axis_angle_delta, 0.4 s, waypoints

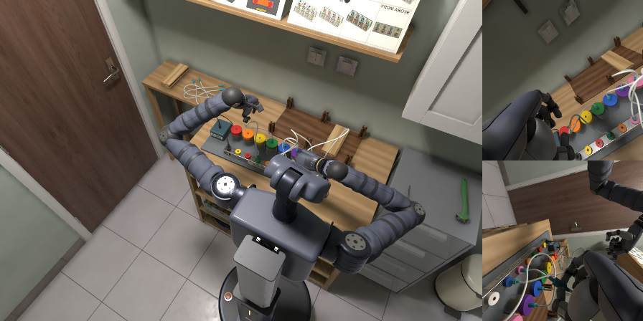R 398 67 1109, 60 29 -74, -29 95 14, 2, tips 20 34 106, 19 57 107, 7 45 63, -10 43 56, -22 42 51. L 421 323 1228, 0 0 -100, -100 0 0, 15, tips 17 -26 106, 17 -69 107, 7 -44 74, -10 -40 66, -21 -39 59. Base. Camera -383 -126 2204, 49 31 -81, 50 -86 -3

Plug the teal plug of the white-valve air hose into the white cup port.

right position: -3.2 5.8 -6.6; rotation: 0.01 -1.00 0.07 13.6; gripper: 0.0; thumb: 0.1 1.5 -0.8; index: 0.3 -1.4 -0.9; middle: 0.0 -0.1 0.1; ring: 0.0 0.0 0.0; little: 0.0 0.0 0.0
left position: 0.0 0.0 0.0; gripper: 1.5; thumb: -0.1 0.0 0.0; index: 0.0 0.0 0.0; middle: 0.0 0.0 -0.1; ring: 0.0 0.0 -0.1; little: 0.0 0.0 -0.1
